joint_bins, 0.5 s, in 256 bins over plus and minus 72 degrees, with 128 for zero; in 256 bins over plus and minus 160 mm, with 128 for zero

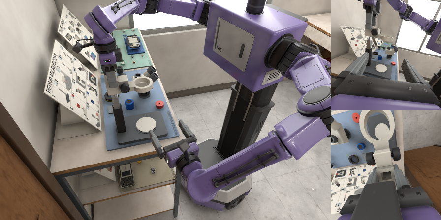R joints 107 16 82 62 -35 -116 -81, 599 -77 1135, 0 0 -100, 24 97 0, 44. L joints 111 47 29 85 63 -92 75, 512 171 1067, -7 -100 0, -100 7 0, 94. Torso joints 812. Base. Camera 739 575 1607, -34 -63 -70, -88 48 0

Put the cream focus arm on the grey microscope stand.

125 129 127 130 124 132 126 91 128 128 128 128 128 128 128 255 128 128 128 128
